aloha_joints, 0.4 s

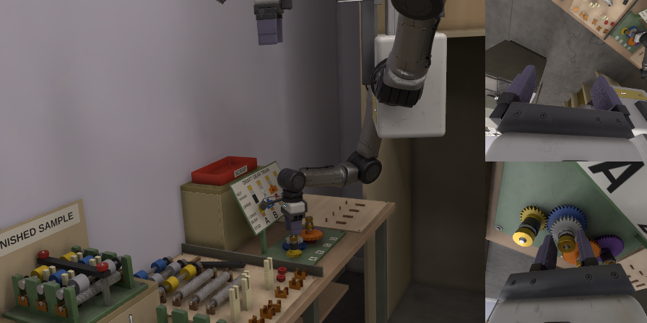R joints 8 17 -42 104 18 -98 17, 358 -106 76, 1 0 -100, 45 -89 0, 36. L joints 12 125 12 104 130 -103 19, 327 461 729, 0 0 -100, 0 -100 0, 94. Torso joints 499. Base. Camera 173 1678 756, 18 -95 -23, -98 -17 -7
[0.215, 2.178, 0.202, 1.815, 2.276, -1.797, 0.324, 1.00, 0.141, 0.300, -0.725, 1.814, 0.314, -1.706, 0.298, 0.39, 0.499, 0.000, 0.000, 0.000]

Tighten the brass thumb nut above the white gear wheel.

[0.215, 2.178, 0.202, 1.815, 2.275, -1.797, 0.324, 1.00, 0.312, 0.439, -0.979, 1.815, 0.499, -1.613, -0.389, 0.38, 0.499, 0.000, 0.000, 0.000]
